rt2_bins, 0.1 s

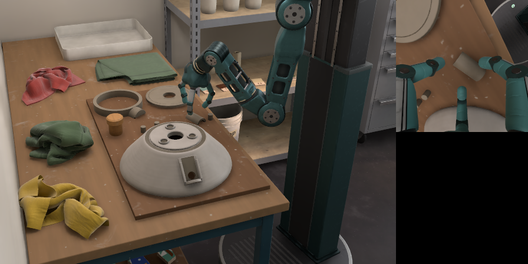R 283 -240 869, 2 -15 -99, -26 95 -15, 64, tips 0 -40 152, 35 20 153, -35 20 153. Base. Camera 1088 1117 1673, -45 -74 -50, -86 52 0

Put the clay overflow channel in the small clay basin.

0 128 128 127 136 130 131 145 128 128 128 128 128 128 128 128 128 128 128 128
